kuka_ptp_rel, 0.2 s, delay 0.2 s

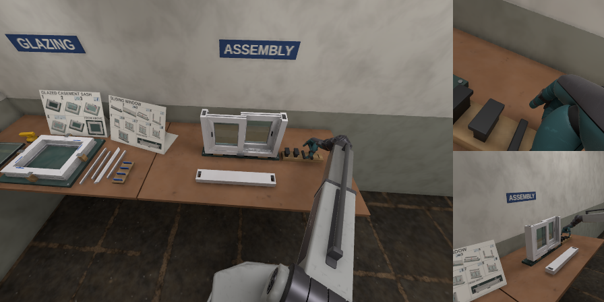R joints 28 79 252 40 -58 -36, 796 -242 71, 0 37 -93, 100 1 0, 50, tips 15 0 122, 16 94 121, 7 36 87, -9 31 78, -19 32 71. Torso joints 695. Base. Head 5 48. Camera 33 177 873, 67 6 -74, 9 -100 0

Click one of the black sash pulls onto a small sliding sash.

PTP_REL {A1 0.01, A2 -0.78, A3 1.8, A4 0.53, A5 0.47, A6 -0.56}
GRIP(51.0)
